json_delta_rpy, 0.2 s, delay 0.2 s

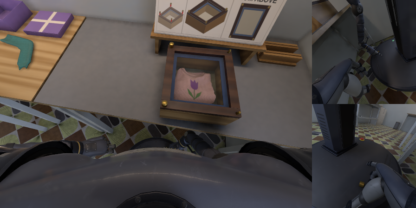R 124 -131 274, -41 -9 -91, -22 98 0, 96, tips 39 -27 115, 24 127 112, 6 44 74, -10 40 66, -21 39 60. L 144 236 598, 0 0 -100, -26 97 0, 28, tips 15 -25 125, 23 -68 126, 6 -69 126, -10 -40 66, -21 -39 60. Base. Head 0 66. Camera 110 0 1227, 41 0 -91, 0 -100 0

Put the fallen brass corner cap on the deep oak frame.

{"right": {"position": {"x": 0.3, "y": -0.1, "z": -0.1}, "rotation": {"roll": 0.0, "pitch": 0.0, "yaw": 0.3}}}
